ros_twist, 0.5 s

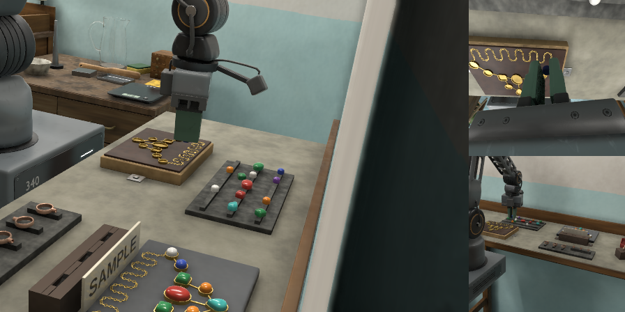R 423 6 920, 0 0 -100, 26 -97 0, 11. Camera 665 -718 1166, -20 92 -34, 96 26 14

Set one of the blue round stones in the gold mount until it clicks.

twist: {linear: {x: -0.088, y: 0.008, z: 0.000}, angular: {x: 0.00, y: 0.00, z: 0.00}}
gripper: {position: 0.000}
